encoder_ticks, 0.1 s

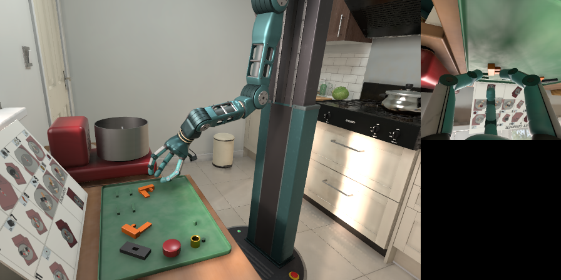R joints 0 -1 84 -37 -68 -38, 491 -62 56, 66 0 -75, 37 87 33, 38, tips 0 -27 153, 24 14 153, -24 14 153. Torso joints 796. Base. Camera 824 664 445, -58 -75 -31, -80 60 4
2050,2035,3005,1628,1270,1613,38,0,-27,153,24,14,153,-24,14,153,796,0,0,2048

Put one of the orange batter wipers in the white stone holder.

2050,2038,2999,1628,1272,1615,31,0,-25,153,22,13,153,-22,13,153,796,0,0,2048
